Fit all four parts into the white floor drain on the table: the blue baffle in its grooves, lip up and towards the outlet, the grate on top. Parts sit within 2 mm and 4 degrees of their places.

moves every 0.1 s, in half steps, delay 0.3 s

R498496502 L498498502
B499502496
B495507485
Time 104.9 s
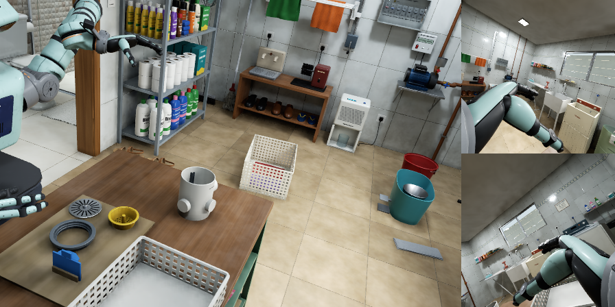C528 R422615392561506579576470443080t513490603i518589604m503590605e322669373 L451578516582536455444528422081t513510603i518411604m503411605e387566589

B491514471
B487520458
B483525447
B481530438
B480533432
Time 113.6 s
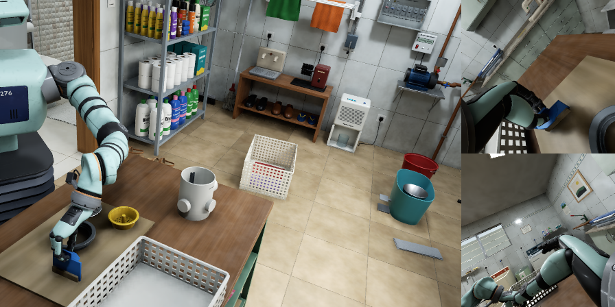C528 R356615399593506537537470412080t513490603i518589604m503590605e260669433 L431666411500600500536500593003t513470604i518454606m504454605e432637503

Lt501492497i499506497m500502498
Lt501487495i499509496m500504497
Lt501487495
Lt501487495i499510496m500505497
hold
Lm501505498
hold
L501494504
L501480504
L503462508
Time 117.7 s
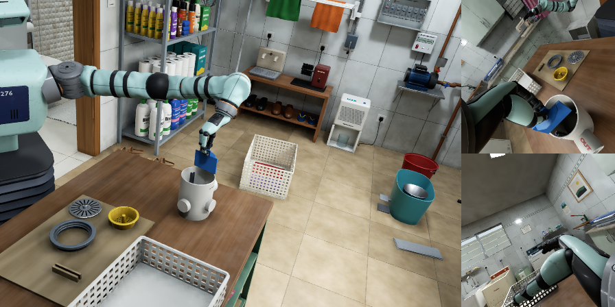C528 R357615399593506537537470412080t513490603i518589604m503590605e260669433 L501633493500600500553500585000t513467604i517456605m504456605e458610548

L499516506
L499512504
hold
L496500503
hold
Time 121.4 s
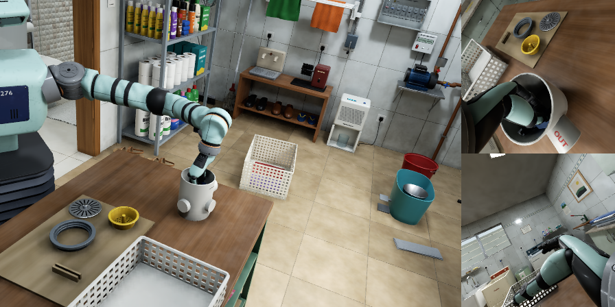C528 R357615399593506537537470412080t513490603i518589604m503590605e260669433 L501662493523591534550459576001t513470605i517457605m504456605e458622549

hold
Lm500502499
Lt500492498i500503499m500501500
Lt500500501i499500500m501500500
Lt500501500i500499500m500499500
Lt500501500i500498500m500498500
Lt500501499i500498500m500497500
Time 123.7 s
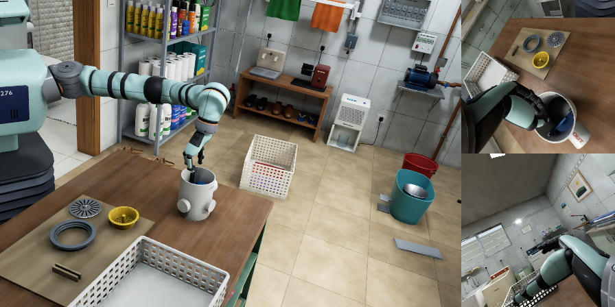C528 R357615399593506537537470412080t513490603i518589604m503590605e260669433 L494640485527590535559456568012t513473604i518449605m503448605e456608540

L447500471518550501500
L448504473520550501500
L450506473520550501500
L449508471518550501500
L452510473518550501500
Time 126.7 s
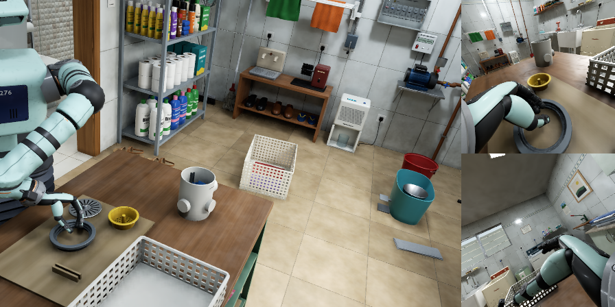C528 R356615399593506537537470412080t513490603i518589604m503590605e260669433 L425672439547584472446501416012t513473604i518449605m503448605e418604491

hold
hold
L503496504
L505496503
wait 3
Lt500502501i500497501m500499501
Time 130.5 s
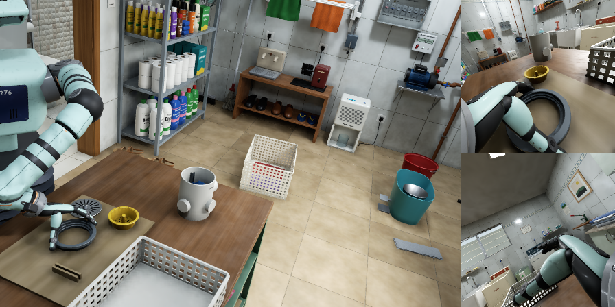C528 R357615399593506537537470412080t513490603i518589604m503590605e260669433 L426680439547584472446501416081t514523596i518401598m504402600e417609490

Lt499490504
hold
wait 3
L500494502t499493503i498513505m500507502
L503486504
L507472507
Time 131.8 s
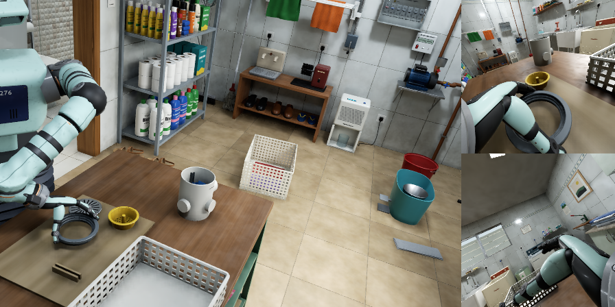C528 R356615399593506537537470412080t513490603i518589604m503590605e260669433 L429672442547584471446501416081t514520598i518403600m503405602e421602493

L579440553
L577440554500500498500
L577440554
L579442553
L581450555500498498500
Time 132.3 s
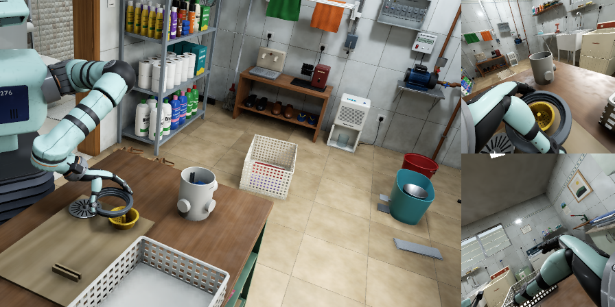C528 R357615399593506537537470412080t513490603i518589604m503590605e260669433 L450656455546583470445500416081t514520598i518403600m503405602e436589511

L583458559
L586468560
L588478560499500496500
L590488560
L588496560
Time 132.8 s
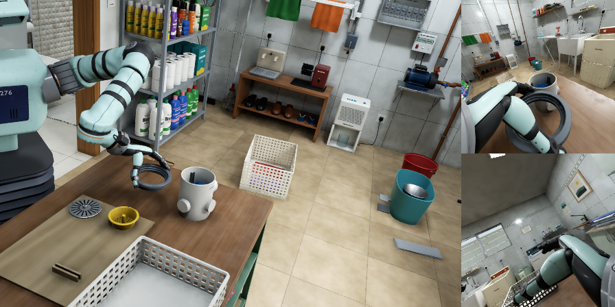C528 R357615399593506537537470412080t513490603i518589604m503590605e260669433 L473644470547583470446500416081t514520598i518403600m503405602e445582532

L581500559499498496500
L572504552
L548512536
L525514519498500498500
L509508509
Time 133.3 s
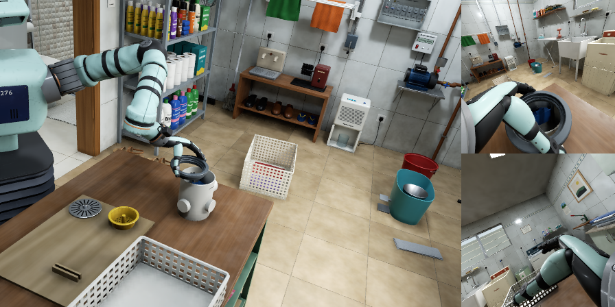C528 R357615399593506537537470412080t513490603i518589604m503590605e260669433 L496644486549581470446501416081t514520598i518403600m503405602e450584548

L500500502
hold
Lt498493503i499511504m502507502
hold
hold
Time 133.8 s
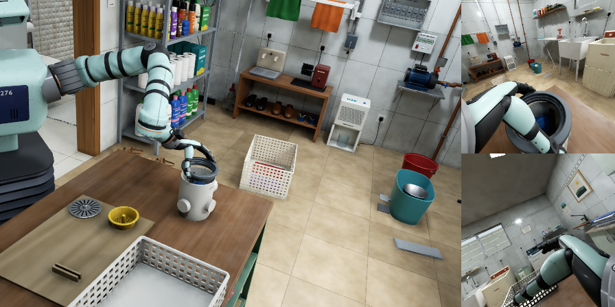C528 R357615399593506537537470412080t513490603i518589604m503590605e260669433 L500646488550581469446501416081t514520598i518403600m503405602e452586550

L496498503
L496498501
Lt500492503
hold
L498496502
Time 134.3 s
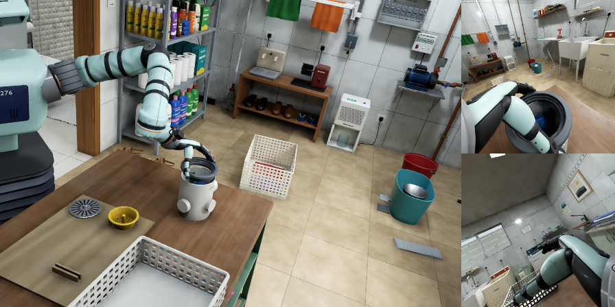C528 R357615399593506537537470412080t513490603i518589604m503590605e260669433 L500646488550581469446501416081t512521598i518403600m504405603e452586549

hold
L498498502497500496500
L496502501494500489500
L496508501494500489500
L498516500t500493503i498510504m500507502
L498520502
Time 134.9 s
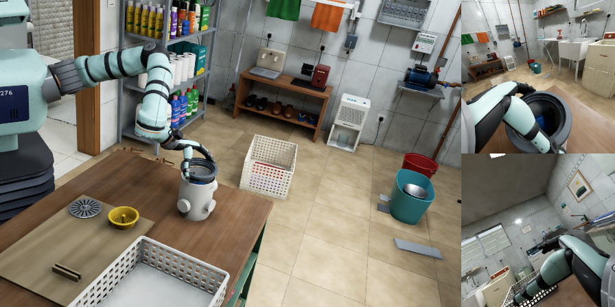C528 R357615399593506537537470412080t513490603i518589604m503590605e260669433 L500647488553578467446501416081t513520598i518403600m504405603e452587549

L498518502
L498512502
hold
hold
hold
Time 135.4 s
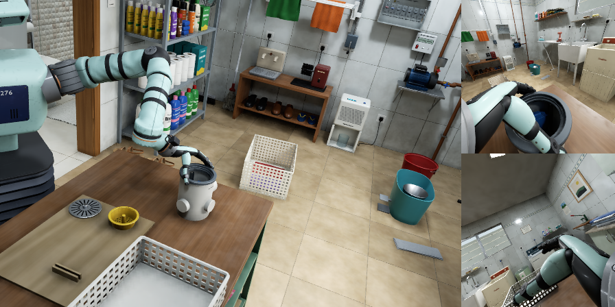C528 R357615399593506537537470412080t513490603i518589604m503590605e260669433 L499652487555577466446501416081t514521598i518403600m503405603e452589548

Lt500494503i499508503m501505501
Lt500498501i499503501m500502500
Lt500500499i500499500m500499500
Lt498501499i500499499m500499499
Lt500502499i500499499m500498499
L500498502t499503498i499499498m500498498
Lt498505496i499494495m500493495
Lt497505495i499493494m500492494
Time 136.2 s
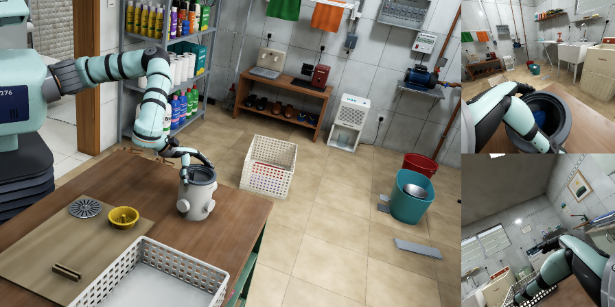C528 R357615399593506537537470412080t513490603i518589604m503590605e260669433 L499652487555577467446502416081t514522597i519401599m504403602e452589548

Lt497504495i500496497m500494496
Lt499503496
L498496502i500501501
L498484502t500500499
L498470502t500499500
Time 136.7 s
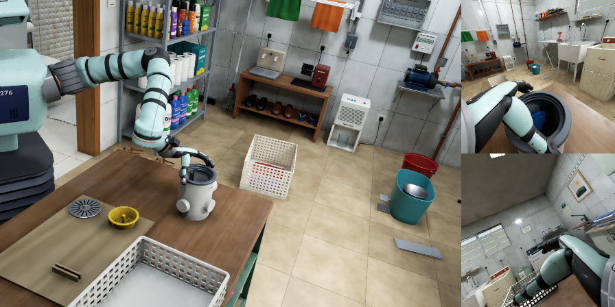C528 R357615399593506537537470412080t513490603i518589604m503590605e260669433 L500652487554577466446501416081t512529591i518395594m503395596e453589548

L498458502t500498503
L498450502t501496504
L498456502
L500468502t501498502
L500484502t500499501
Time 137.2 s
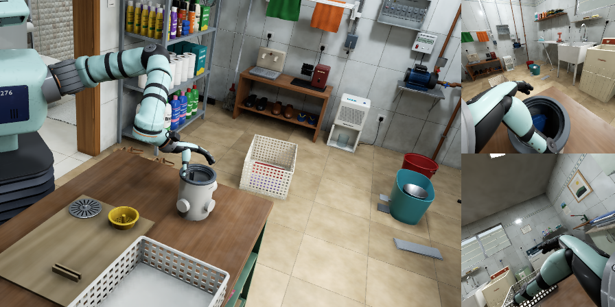C528 R357615399593506537537470412080t513490603i518589604m503590605e260669433 L499645487554577466446501416081t512529591i518396595m503395596e451585550

hold
hold
L498496502
Lt500499501i499502502m500507502
Lt500495504i497507505m500529503
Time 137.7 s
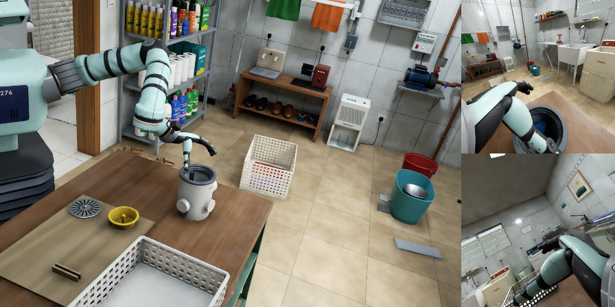C528 R357615399593506537537470412080t513490603i518589604m503590605e260669433 L500640487554577466446501416081t513526594i518396595m503395596e451584551

Lt501490507i496512508m501558487
Lt500487507i496513507m501558471
Lt501489506i498510505m501539465
Lt500493503m500515477
hold
Lm500501496
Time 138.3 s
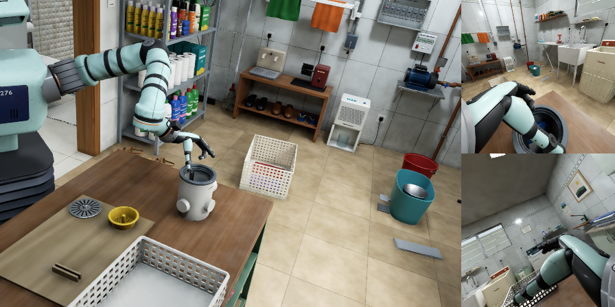C528 R357615399593506537537470412080t513490603i518589604m503590605e260669433 L500640487554577466446501416067t513514602i514410603m504459574e451584551

L496498501t499493501i499502501
L483498492t499487501i499508501
L465498483t500484501i500511501
L441498472t500487500i500512500
L420500461502500498500t500487500i500513500
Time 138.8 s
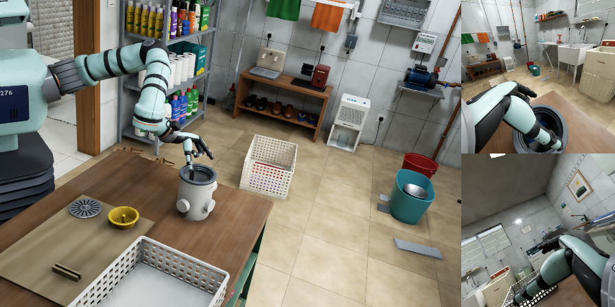C528 R357615399593506537537470412080t513490603i518589604m503590605e260669433 L498640487555577466446501416053t513505604i513414605m505463563e450584550

L409510455t500486500i500513500
L406522453502500500500t500485500i500513500e486510429
L411538456t500488500i500512500e485520425
L417554460t500492500i500512500
L424566463502500500500t500500499i500504500
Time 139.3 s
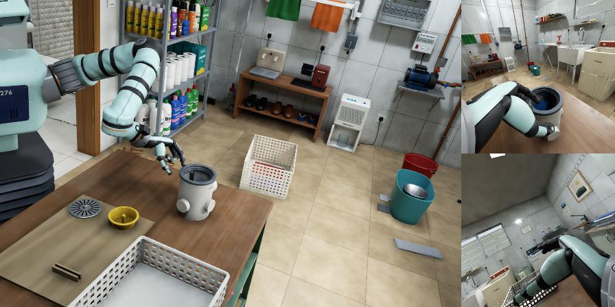C528 R357615399593506537537470412080t513490603i518589604m503590605e260669433 L477643476556576467446503416022t513483604i513434605m505463563e447582536

L428570466t500501500
L437568469t500501500i500501500e472536429
L446562474500502502500t500495499i500506499m500500499
L459546482t500499500i500501500m501500500
L475528492t500498500i500502500
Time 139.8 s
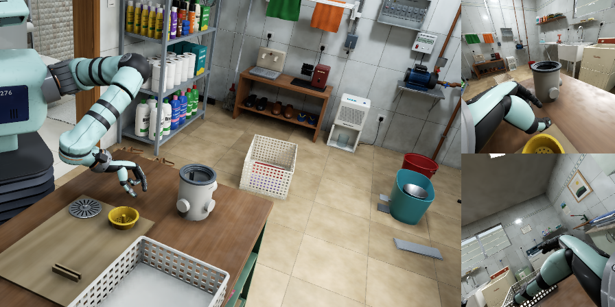C528 R357615399593506537537470412080t513490603i518589604m503590605e260669433 L456661465556576468447504416013t513478604i513442605m505463562e440590515

L490514499t501495499i501505499m500500499
Lt500501500i500501500m499500500
L500496502t500495499i500505499m500500499
Lt500502501i499498501m500500501
Lt500498500i500502500m501500500
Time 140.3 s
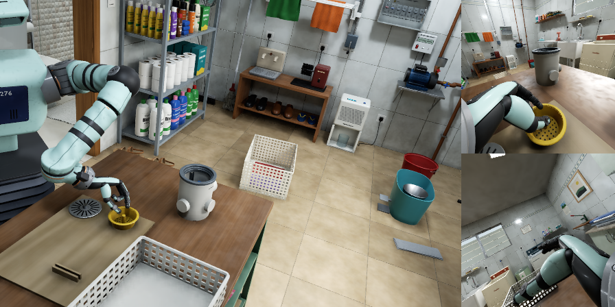C528 R357615399593506537537470412080t513490603i518589604m503590605e260669433 L450669462556577468446504416005t513474604i514448605m505463562e437596509

Lt500502501i500497501m500500501
L503498504
hold
hold
L501496504
hold
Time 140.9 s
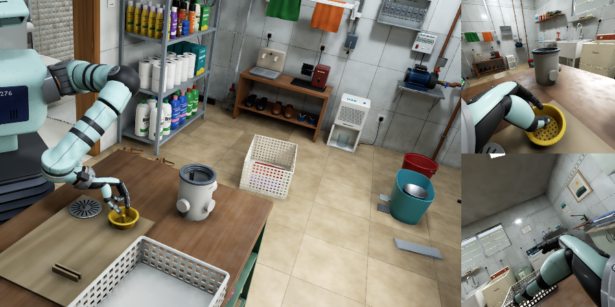C528 R357615399593506537537470412080t513490603i518589604m503590605e260669433 L450669462555577468446504416008t513475604i513446606m505463562e437596509

hold
L500508502
L501518504
L501522504
L501522504
L498516502
L498508502
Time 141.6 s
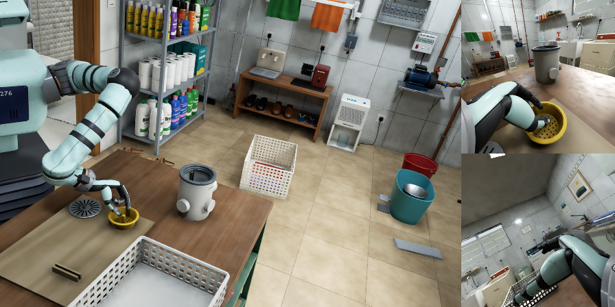C528 R357615399593506537537470412080t513490603i518589604m503590605e260669433 L450673462555577468446504416008t513475605i513446606m505463562e438598508

L500502502
hold
hold
Lt500497500i500503500
Lt500495500i500506500
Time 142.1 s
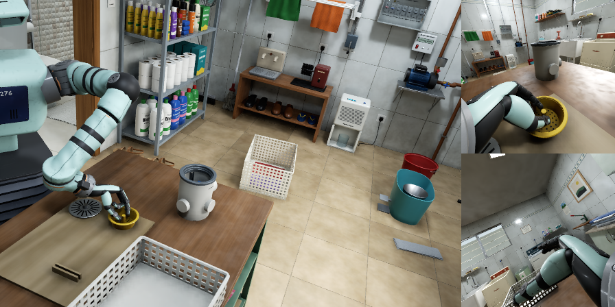C528 R357615399593506537537470412080t513490603i518589604m503590605e260669433 L450676462555577468446504416008t513475605i513446606m505463562e438600508

Lt500495500
Lt500495500i500506500
Lt500495500i501506500
Lt500497499i501505499
Lt500495498i501507497m500500497
Li501506497
Lt500490498i501508498
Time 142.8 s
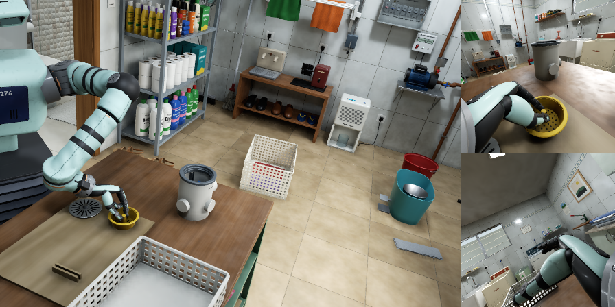C528 R356615399593506537537470412080t513490603i518589604m503590605e260669433 L450675462555577468446504416001t513471605i513451607m505463562e438600508

Lm500500497
Li501509498
L501496504
L501480504500498500500t501492497m500500498
L505460505
